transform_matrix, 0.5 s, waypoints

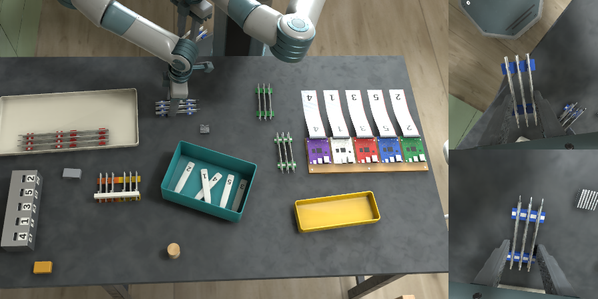R 558 -135 27, 5 -16 -99, 95 30 0, 50. L 360 -131 118, 15 -9 -98, 50 86 0, 38. Base. Camera 1319 115 1349, -44 -4 -90, -20 98 6
right matrix: -0.297 0.953 0.052 0.558 0.940 0.301 -0.163 -0.135 -0.171 0.000 -0.985 0.027; gripper: 0.050
left matrix: -0.851 0.503 0.150 0.360 0.495 0.864 -0.087 -0.131 -0.173 0.000 -0.985 0.118; gripper: 0.038
base: 0.000 0.000 0.000

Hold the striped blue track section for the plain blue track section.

right matrix: -0.297 0.954 0.053 0.559 0.940 0.301 -0.161 -0.135 -0.170 0.002 -0.985 0.023; gripper: 0.010
left gripper: 0.000
